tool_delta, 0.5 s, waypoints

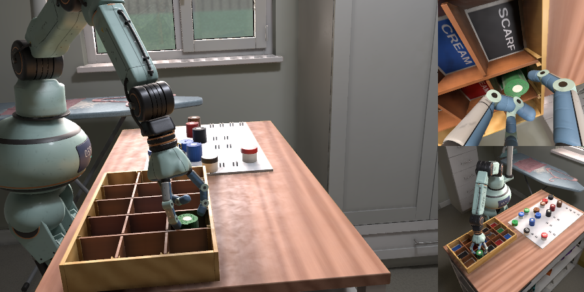R -98 413 823, 20 97 -16, 74 -26 -62, 58, tips 0 28 103, 36 21 147, -36 21 146. Base. Camera 475, -1 30 95, 100 4 0

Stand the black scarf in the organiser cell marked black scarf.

R579465455500500501501t500500500i500500500m500500500
